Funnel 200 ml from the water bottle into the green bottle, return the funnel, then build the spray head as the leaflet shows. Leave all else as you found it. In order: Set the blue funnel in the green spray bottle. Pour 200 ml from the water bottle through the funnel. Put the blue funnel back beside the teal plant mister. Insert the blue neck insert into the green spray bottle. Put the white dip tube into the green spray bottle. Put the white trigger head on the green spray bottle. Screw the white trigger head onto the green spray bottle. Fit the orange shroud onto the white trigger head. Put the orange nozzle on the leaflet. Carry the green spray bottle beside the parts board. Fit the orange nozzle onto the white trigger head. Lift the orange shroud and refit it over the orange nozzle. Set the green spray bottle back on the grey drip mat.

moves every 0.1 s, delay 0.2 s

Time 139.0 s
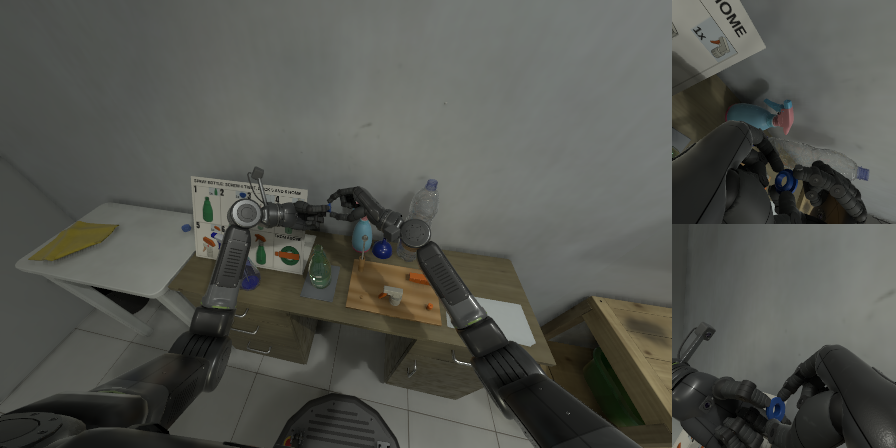C545 R499597365413543523485431571011t515528624i515564625m507544570r490540562l479539556e578617272 L498598365600492496491430429011t516472606i518435607m506455565r490457557l478459552e434623280 E507544

Rt501504500m500500497 Lt500501500i500499500
Rl500500499 Lt500502500i500498499
Ri500498500l500500499 Lt500503500i500497500
Ri500499500 Lt500507501i499493500m500501504r500502503l500500502
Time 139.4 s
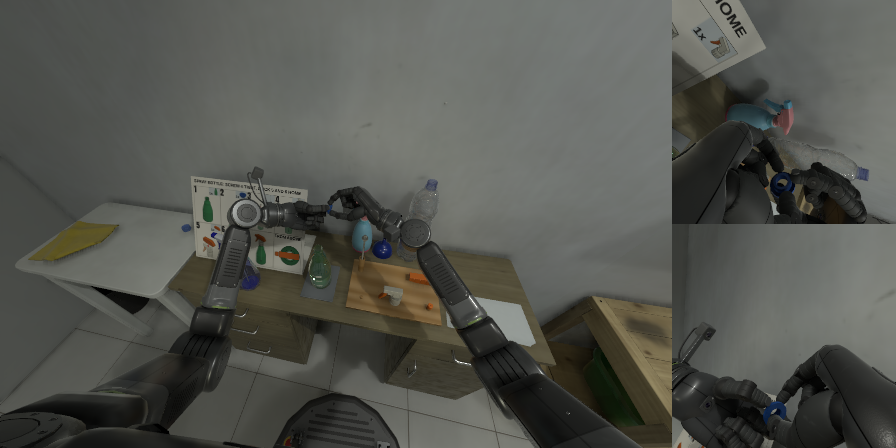C545 R498597365413543523485431571003t515533623i516558624m507544566r490541560l479540554e578617272 L498598365600491496491430429013t516473606i517434607m506455565r490457557l478459552e434623280 E507544

Rt499499501i499504502m500500508r500499507l500499506 Lt500506500m500500506r500501504l500500503
Rt500503501i500500502 Lm500501507r500500504l500501503
Ri500499501 Li500498500m500500505r500500504l500500503
Rt500505500i501495500 Lr500500503l500500502
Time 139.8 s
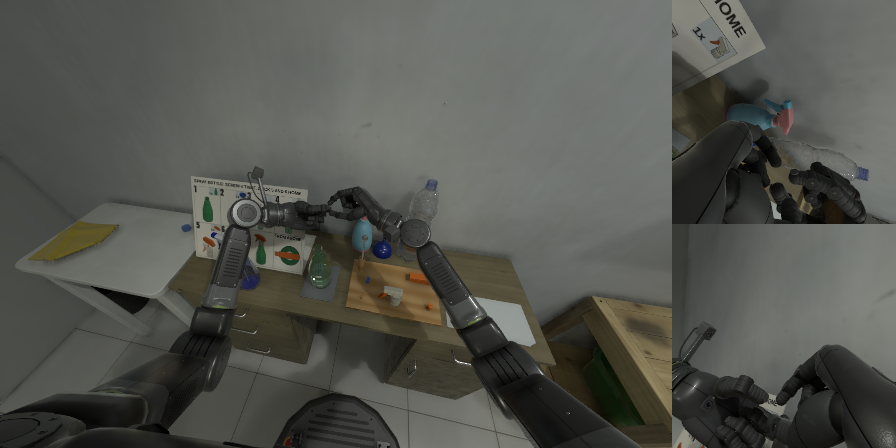C545 R498597365413543523485431571004t515533624i515561626m507543572r490540565l478539558e578617272 L498598365600491496491430429023t516479607i517428607m506456571r490459561l478459555e434623280 E507544

Rt500506500i501494500 Lm500500502
Rt500505500 Lr500500502l500500501
Rt500505500i501494500
Rt500504499i500495499r500500499
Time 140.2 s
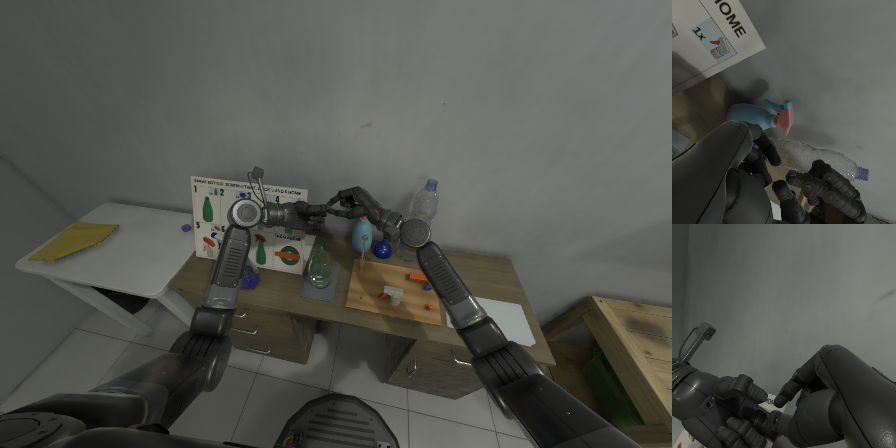C545 R499597365413543523485431571000t515539625i517554626m507544574r490540566l478539560e578617272 L498598365600491496491430429023t516480606i517427607m506456574r490459564l478459557e434623280 E507544

Rt500507497i501492497m500500497r500500497l501500498 Lr500501501l501501501
Rt500506498i501494498l501500497
Rm500500497r500500497
Rt500505499i500499500 Ll500501501
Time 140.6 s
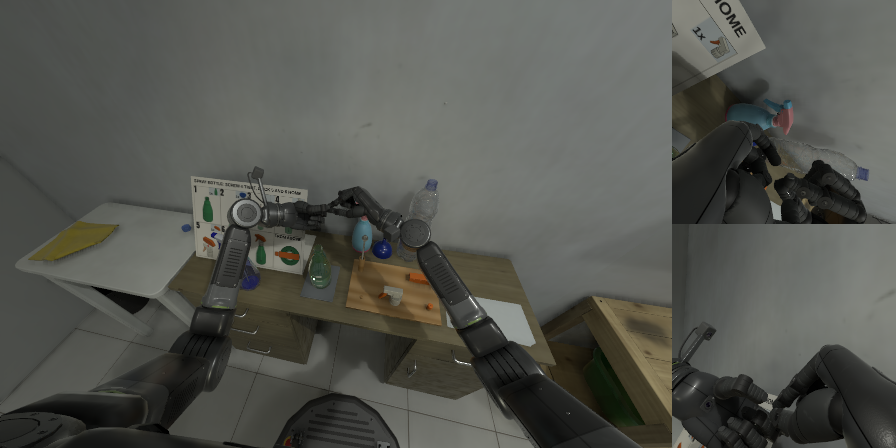C545 R499597365413543523485431571000t515540625i517550625m507544572r490540564l479539558e578617272 L498598365600491496491430429023t516480606i517427607m506456574r490460566l478460558e434623280 E507544

Rt500504499i500501500m500500501r500500501l500500501
Ri500500499m500500502r500500502
Rt500506498i500497499m500500501r500500501 Ll501500500
Rt500503499i500500499
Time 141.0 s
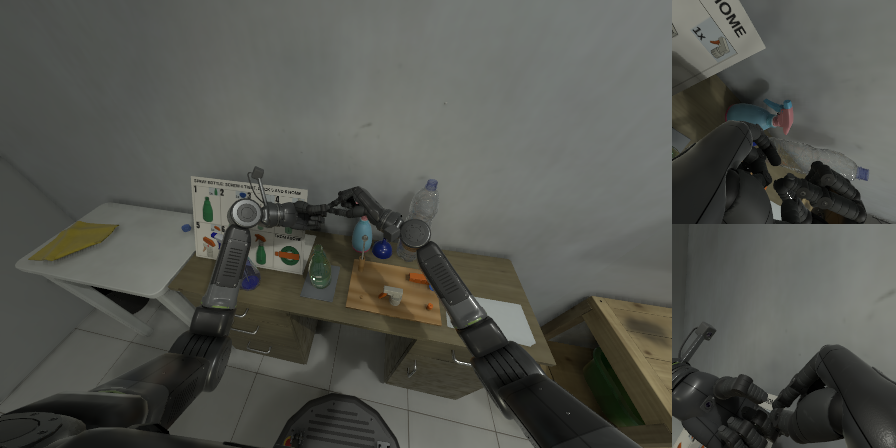C545 R499597365413543523485431571000t515540625i517551625m507544572r490540564l479539558e578617272 L498598365600491496491430429023t516480606i517427607m506456574r490460566l478461559e434623280 E507544

Ri500501500m500500501r500500501
Rl500500501
hold
hold
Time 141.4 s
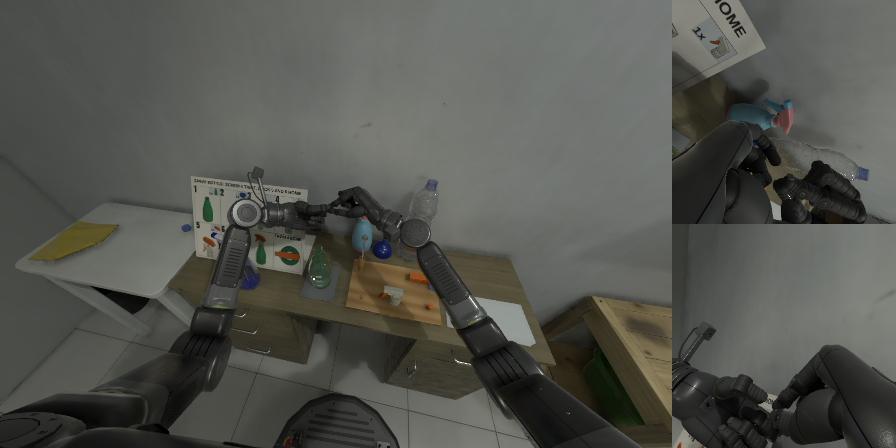C545 R499597365413543523485431571000t514539625i517550625m507544573r490540565l479539558e578617272 L498598365600491496491430429023t516480606i517427607m506456574r490460566l479461559e434623280 E507544

Rm500500501
Rr500500501
hold
hold
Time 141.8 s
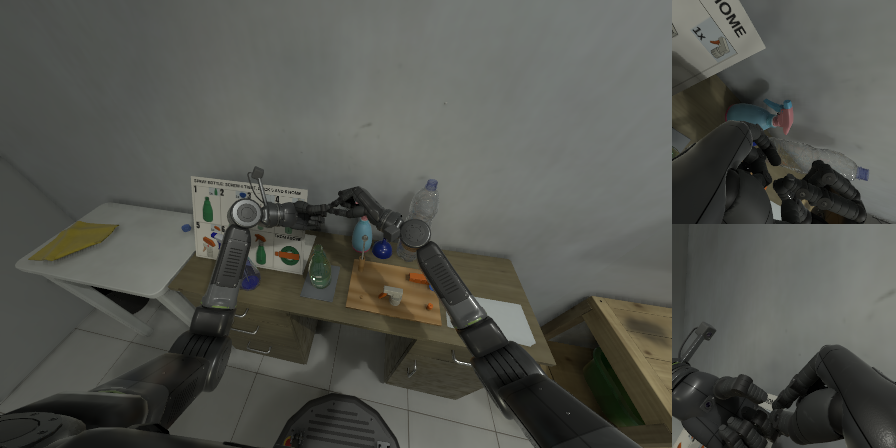C545 R499597365413543523485431571000t514539625i517550625m507544574r490540565l479539559e578617272 L498598365600491496491430429023t516480606i517427607m506456574r490460566l479461559e434623280 E507544

hold
Rt500503499
hold
hold
